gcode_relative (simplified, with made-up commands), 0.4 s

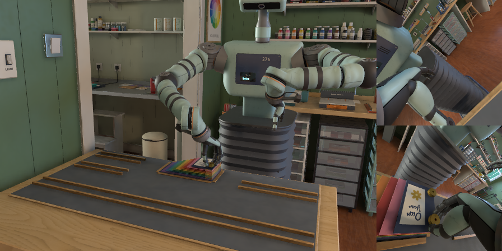R 453 -70 850, 0 0 -100, -81 59 0, 19, tips 12 23 104, 20 55 106, 5 54 105. L 329 131 980, -2 -4 -100, 100 1 -2, 81, tips 13 25 94, 18 -104 95, 3 -104 96. Base. Camera 1515 287 1267, -89 -38 -24, -39 92 2

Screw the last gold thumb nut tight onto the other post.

T1 G91 G1 X-0.2 Y0.0 Z0.4 A0.0 B-0.1 C37.7 S25.2
T1 M100 (thumb) -0.6 -7.2 0.7
T1 M100 (index) 0.5 5.6 0.4
T1 M100 (middle) 0.0 4.3 0.2
T2 G91 G1 X0.1 Y-0.2 Z0.0
